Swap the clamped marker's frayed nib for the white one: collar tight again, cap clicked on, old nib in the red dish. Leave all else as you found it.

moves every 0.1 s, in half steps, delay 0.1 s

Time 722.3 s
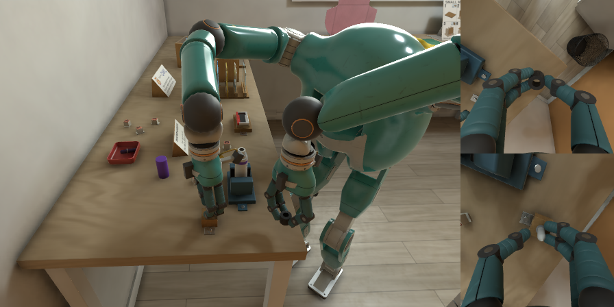C536 R484610361500600500545500411017t500482645i512517646m488515646e482538434 L527609350500600500562500422014t500517645i512487647m488485647e592516336

Rt500504500i500496500m500495500
Rt500504500i500496500m500495500
Rt500504500i500496500m500495500
Rt500504500i500496500m500501500
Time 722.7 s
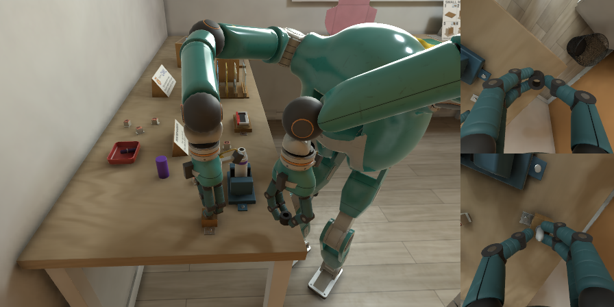C536 R484610361500600500545500411008t500487645i512513646m488511647e482538434 L527609350500600500562500422014t500517645i512487647m488485647e592516336

Rt500504500i500496500
Rt500504500i500495500
Rt500505500i500495500 Li500514494m500514494
Rt500499500i500495500
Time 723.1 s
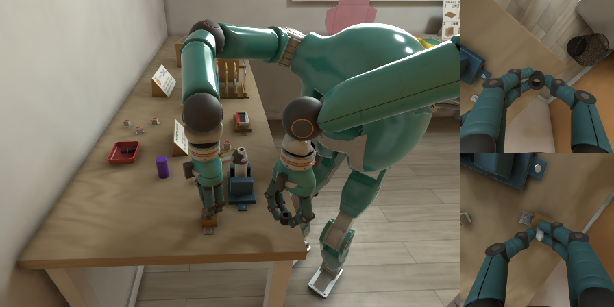C536 R484610361500600500545500411003t500491645i512509647m488513647e482538434 L527609350500600500562500422014t500517645i512487647m488485647e592516336

Rt500502499i500498499m500496499
Rt500505497i500497497m500493497
R500498500m500495498
R500486500t500505498i500497499m500496499
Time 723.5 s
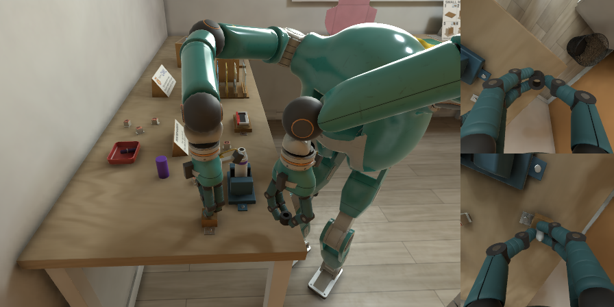C536 R484610361500600500545500411001t500492645i512507646m488511646e482538434 L527609350500600500562500422014t500517645i512487647m488486647e592516336

R500470500
R500458500t500504499
R500450500
R499432499
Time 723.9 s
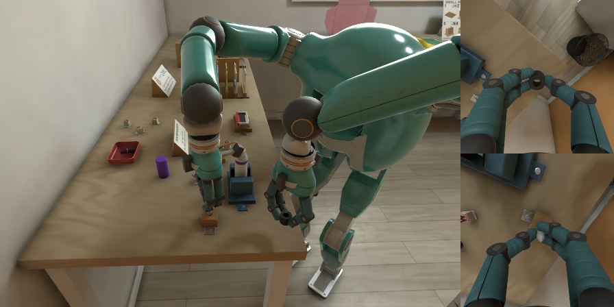C536 R484603361500600500545500411000t500492645i512507646m488512647e482535435 L526609350500600500562500422014t500517645i512487647m488486647e592516336

R500414500e511458508
R503402503e516450507
R506404511500498500500e511452511
R522424532
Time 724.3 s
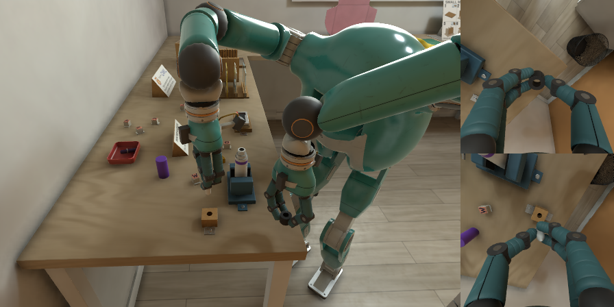C536 R485584361500600500545500411000t500492645i512507647m488512647e485525437 L527609350500600500562500422014t500517645i512487647m488486647e592515336

R539446555
R550472574
R555492581e477474567
R556504580t500505498m500495498e482476564
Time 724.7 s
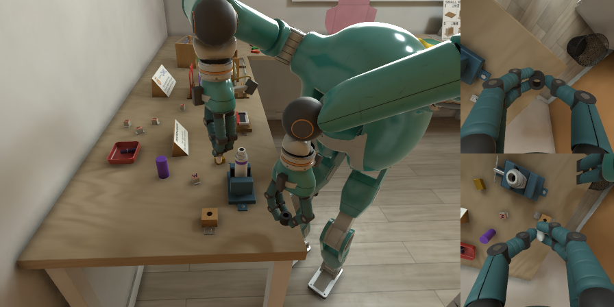C536 R494574374500600499546500411000t500492645i512507647m488512647e480518450 L527609350500600500562500422014t500517645i512487647m488486647e592515336

R552508573501498499500m500494498e485484555
R536514552i500496498
R519520530t500506497
R509516511t500505498
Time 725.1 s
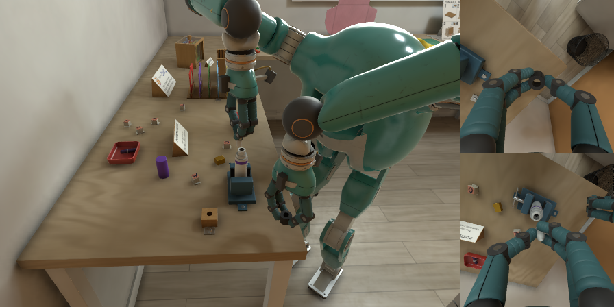C536 R503577388499600500547500412000t500492645i512507646m488511647e478516459 L527609351500600500562500422014t500517645i512487647m488486647e592515336

Rt500504498i500497499m500496498
hold
hold
hold
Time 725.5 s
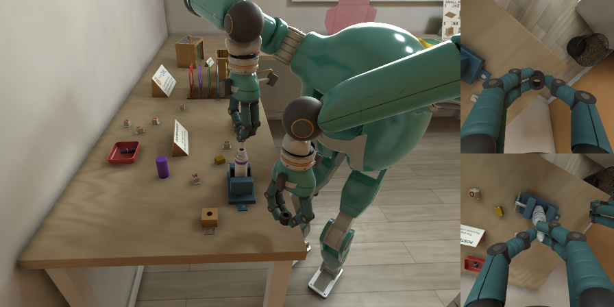C536 R503578389500600500547500412000t500492645i512506646m488512647e477516459 L527609350500600500562500422014t500517645i512487647m488486647e592515336

R499502501
R499506501
R500510500
R500512500
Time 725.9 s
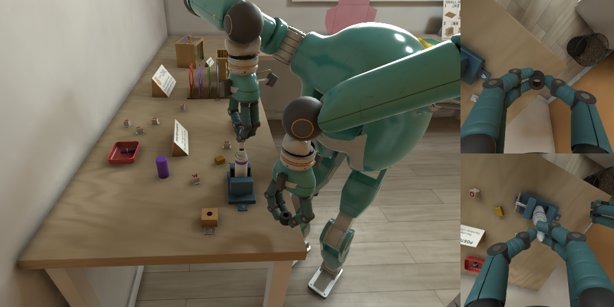C536 R503579389500600500547500412000t500492645i512506646m488512646e477517459 L527609350500600500562500422014t500517645i512487647m488486647e592515336

R500512500
R500510500
R500510500
R500512500
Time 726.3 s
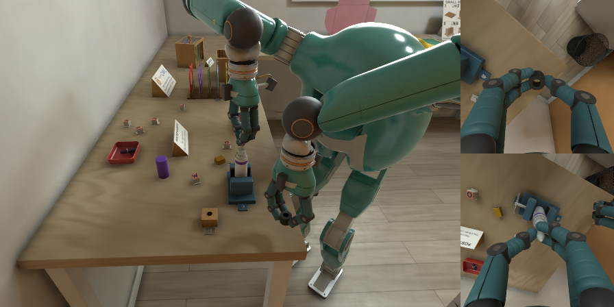C536 R503582389500600500547500412000t500492645i512506646m488512646e477518458 L526609350500600500562500422014t500517645i512487647m488486647e592515336

R500512500
R500512500
R500512500
R500508500
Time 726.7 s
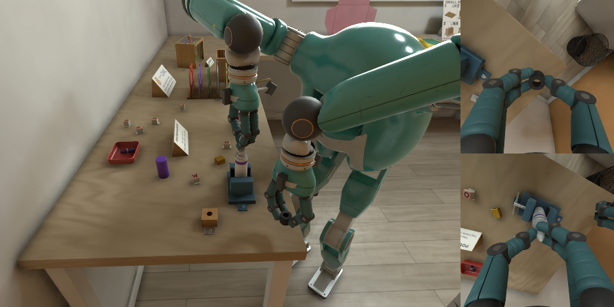C536 R503584389500600500547500412000t500492645i512506646m488512646e476519458 L527609350500600500562500422014t500517645i512487647m488486647e592515336

hold
hold
Rt500503499i500498499m500497499
Rt500501500i500499500m500499500
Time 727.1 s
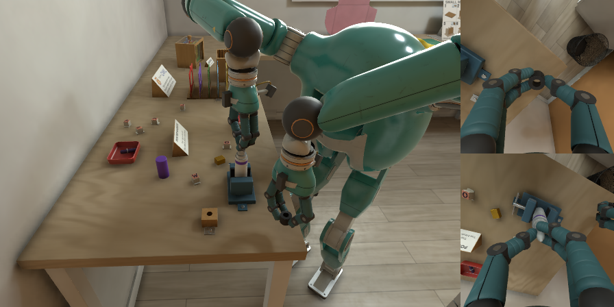C536 R503585389500600500547500412000t500492645i512506646m488512647e476519458 L527609350500600500562500422014t500517645i512487647m488486647e592515336

Rt500499500i500501500m500501500
Rt500498500i500502500m500502500
Rt500497500i500504500m500503500
Rt500495500i500505500m500504500
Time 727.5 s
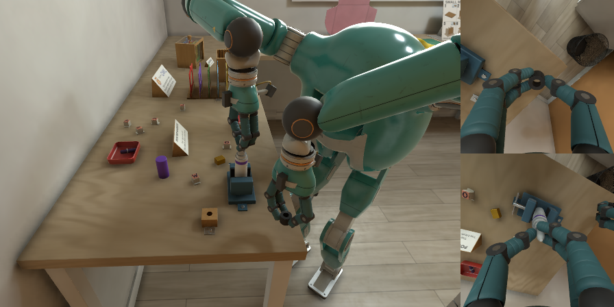C536 R503585389500600500547500412004t500490645i512508646m488514647e476519458 L527609350500600500562500422014t500517645i512487647m488486647e592515336

Rt500487500i500516500m500513500
Ri500517500m500514499
Ri500513500m500510499
Ri500504500m500501500
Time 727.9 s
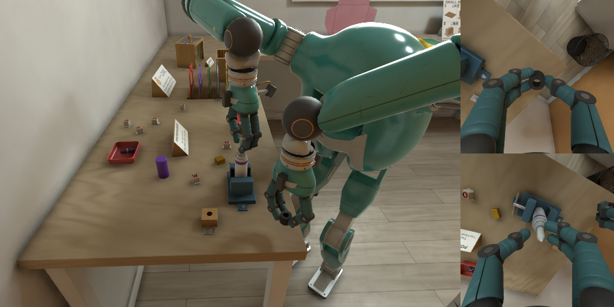C536 R503585389500600500547500412029t500478645i512523646m488526646e476519458 L527609350500600500562500422014t500517645i512487647m488486647e592515336

R500498500i500499500m500496500
R500484500
R499466501m500497500 L500496500
R492450503e509476511 L499478504
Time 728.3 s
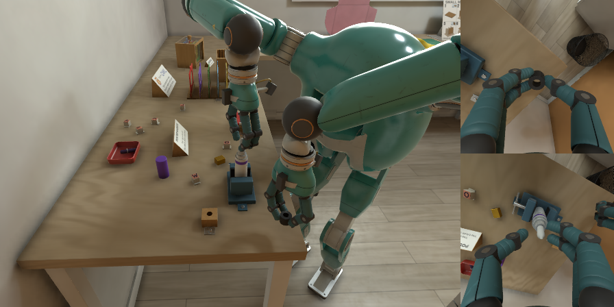C536 R503581389500600500547500412028t500477645i512522646m488523646e477518459 L527609350500600500562500422014t500517645i512487647m488486647e592515336

R479444504 L494454511
R446458512500502500500 L490428516
R413482521 L487408521500498500500
R396498524500506500500 L482402527
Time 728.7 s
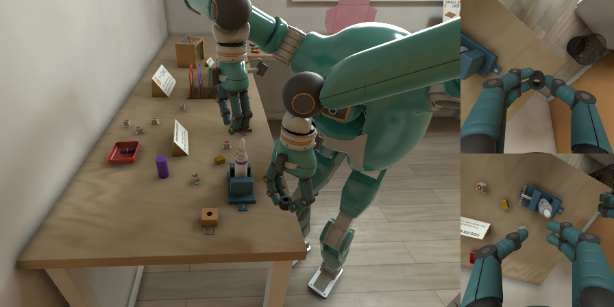C536 R492573391500600500546500411028t500477645i512522646m488522646e476517464 L525594354499600500563500422014t500517645i512487647m488486647e594509339

R397510525500510500500e483518534 L476404536499498499500
R401526524501512501500e486518531 L469416551
R405544522501514501500e486522526 L460434567500498500500
R414560519500516500500 L450460580
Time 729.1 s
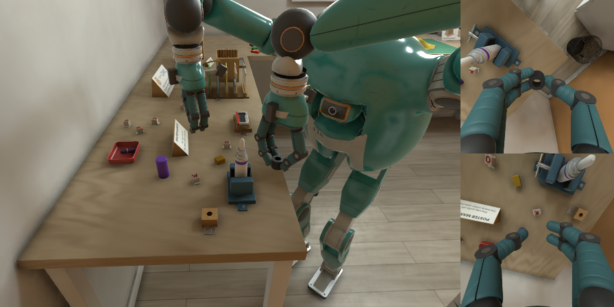C536 R470578397501600500538500407028t500477645i512522646m488522646e472521471 L518576365500600500564500423014t500517645i512487647m488486647e590502347

R421570518499516501500 L444482585500498500500
R429574518499514501500 L444496585
R437568516501512501500 L449502581
R449554512501510501500 L464514560
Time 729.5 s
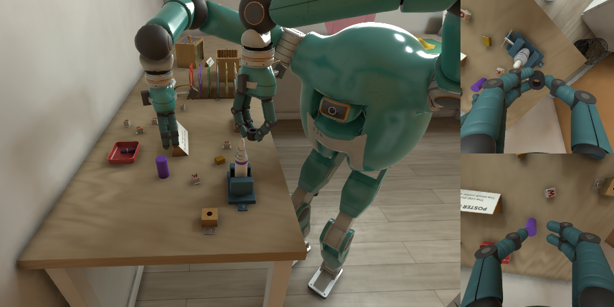C536 R454593401501600500528500404028t500477645i512522646m488522646e469529473 L506574383500600499565500424014t500517645i512487647m488486647e576503359

R466536506499506501500 L479522533
R483518503 L492516511
hold
hold
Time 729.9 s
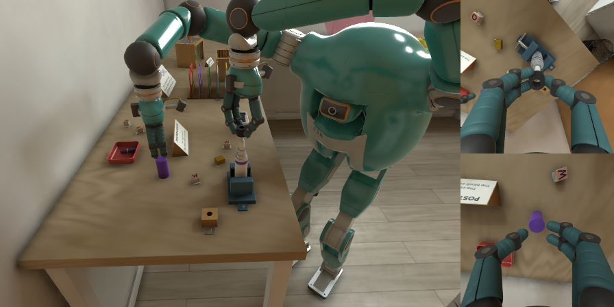C536 R449598401500600500525500403028t500477645i512522646m488522646e468532474 L503577388500600500565500424014t500517645i512487647m488486647e573504362

hold
R500516500t500495500i500504500m500505500 L500514500
R500534500t500490500i500510500m500510500 L500526500t500485494m500515493
R501546501t500490500e497512497 L500534500
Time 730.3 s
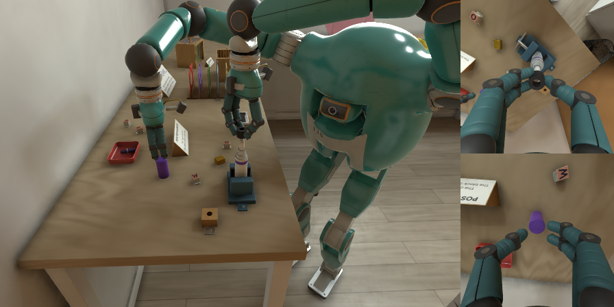C536 R449602402500600500525500403035t500473645i512525646m488526646e467534473 L503580388500600500565500424014t500518645i512487647m488486646e572505361

R501548501e497512494 L500534500
R501544501e497514494 L503532500e494506500
R500540500 L503526500e496504501
R500534500 L500518500e497504500
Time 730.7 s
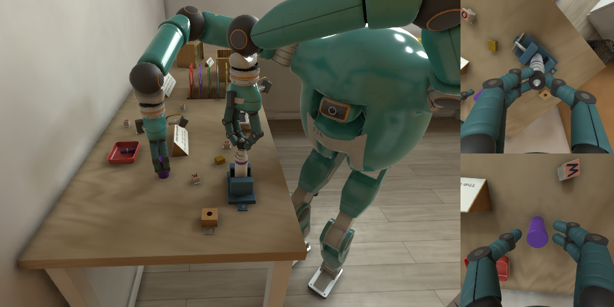C536 R450611401500600500525500403048t500467645i512532646m488532646e467536472 L504587388500600500565500424014t500518645i512487646m488486646e571507361

R500528500 L500512500
R500512500 L497506500i500513495m500513495
R500504500 L496504501
L497504503
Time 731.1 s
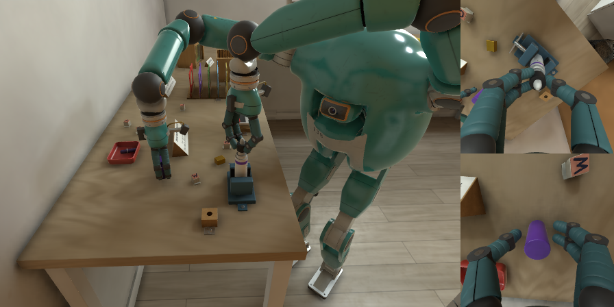C536 R450615402500600500525500403048t500467645i512532646m488532646e466538472 L503588388500600500565500424014t500518645i512487646m488486646e571507361

L501502504
L504500501
L506498500
L504498499
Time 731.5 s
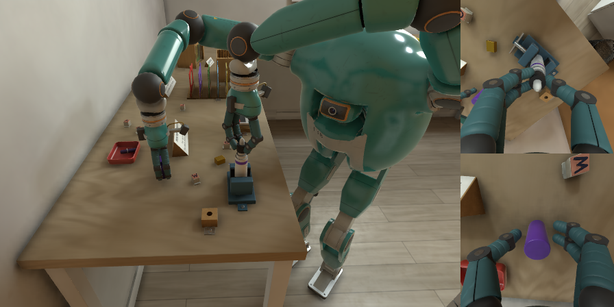C536 R449615402500600500525500403048t500467645i512532646m488532646e466538472 L504588388499600500565500424015t500518645i512488646m488486646e571507361

L503500497
L501500496
L500500494
L499500496
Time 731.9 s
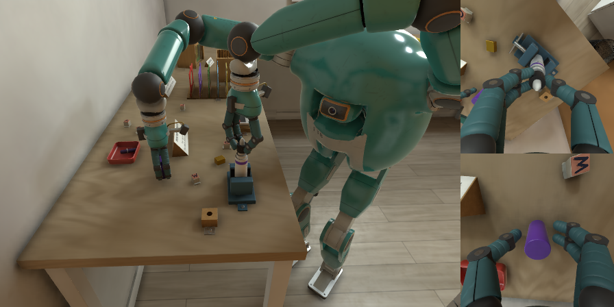C536 R449615402500600500525500403048t500467645i512532646m488532646e466538472 L504588388499600500564500424014t500518645i512487646m488486646e571507361

L497500497
L499500499
L501500501
hold
